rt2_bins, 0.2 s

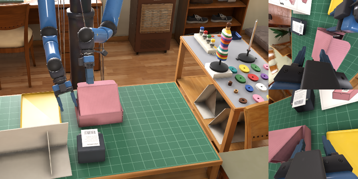R 621 -153 82, 64 23 -73, 13 -97 -19, 61. L 619 -46 225, 50 1 -87, -87 -1 -50, 50. Base. Camera 2059 -242 1190, -79 23 -57, 24 97 6

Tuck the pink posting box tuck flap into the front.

0 128 128 128 128 128 128 92 128 128 128 128 128 128 119 128 128 128
